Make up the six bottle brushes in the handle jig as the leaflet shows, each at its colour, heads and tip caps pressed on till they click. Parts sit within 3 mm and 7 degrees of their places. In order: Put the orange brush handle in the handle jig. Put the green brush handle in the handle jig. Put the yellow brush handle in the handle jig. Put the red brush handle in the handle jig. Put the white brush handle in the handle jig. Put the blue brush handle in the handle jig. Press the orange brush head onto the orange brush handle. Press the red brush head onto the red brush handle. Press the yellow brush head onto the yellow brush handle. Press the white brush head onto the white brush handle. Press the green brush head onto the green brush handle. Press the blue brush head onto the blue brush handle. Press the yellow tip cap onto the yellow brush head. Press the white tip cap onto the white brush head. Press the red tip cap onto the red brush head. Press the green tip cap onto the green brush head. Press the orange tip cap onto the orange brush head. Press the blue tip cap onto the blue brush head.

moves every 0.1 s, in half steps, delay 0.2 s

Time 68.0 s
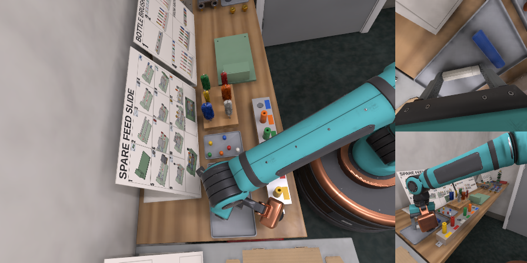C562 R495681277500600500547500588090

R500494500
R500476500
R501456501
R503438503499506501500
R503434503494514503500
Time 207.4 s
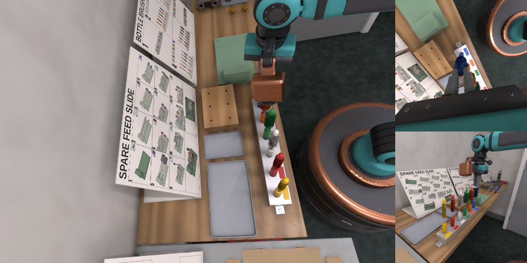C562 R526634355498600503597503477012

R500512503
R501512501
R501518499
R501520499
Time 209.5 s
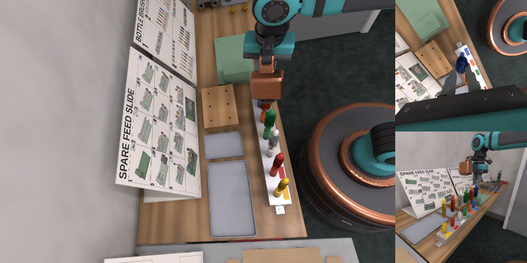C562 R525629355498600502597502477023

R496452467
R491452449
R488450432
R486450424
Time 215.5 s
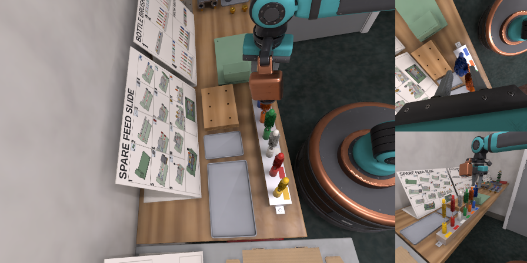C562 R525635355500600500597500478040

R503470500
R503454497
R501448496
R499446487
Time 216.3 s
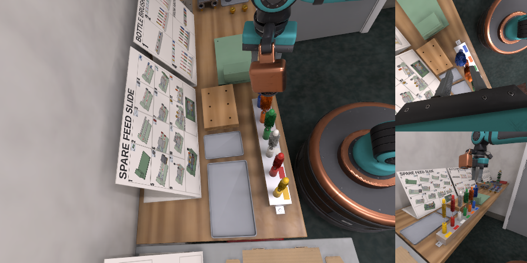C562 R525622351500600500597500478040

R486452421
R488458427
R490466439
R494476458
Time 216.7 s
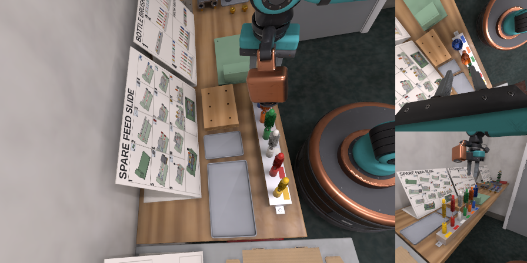C562 R522614338500600501597500478040

hold
R500494492
hold
hold
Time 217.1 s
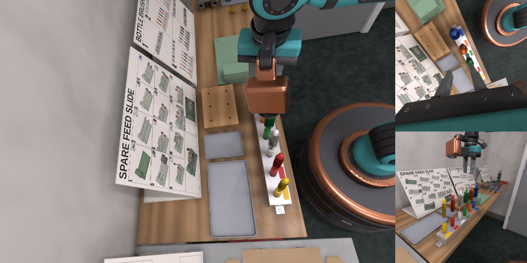C562 R521612334500600501597500478040

hold
hold
hold
hold
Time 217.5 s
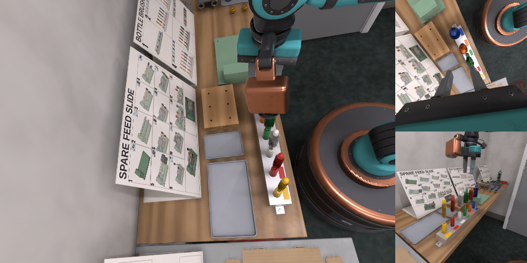C562 R521612334500600500597500478040

hold
hold
hold
hold
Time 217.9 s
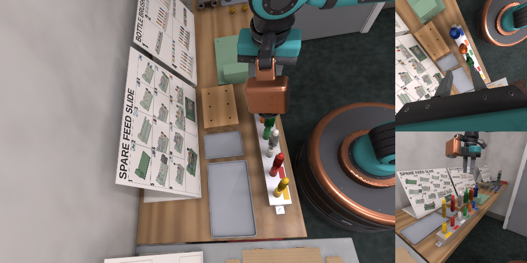C562 R521612334500600500597500478040

done
